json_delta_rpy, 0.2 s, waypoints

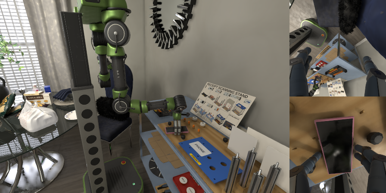R 419 -314 28, 0 -2 -100, -50 -87 2, 84, tips 0 -51 146, 12 50 147, -12 50 147. L 242 562 253, 16 -29 -94, 88 48 0, 126, tips 0 75 145, 12 -74 147, -12 -74 147. Base. Camera -157 -971 582, 43 84 -34, 89 -46 -2

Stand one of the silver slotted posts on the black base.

{"right": {"position": {"x": 0.0, "y": 0.3, "z": 14.6}, "thumb": {"thumb_x": 0.0, "thumb_y": -0.5, "thumb_z": -0.5}, "index": {"index_x": 0.0, "index_y": 0.0, "index_z": -0.1}, "middle": {"middle_x": 0.0, "middle_y": 0.0, "middle_z": -0.1}}, "left": {"position": {"x": 0.1, "y": -0.1, "z": 0.0}}}
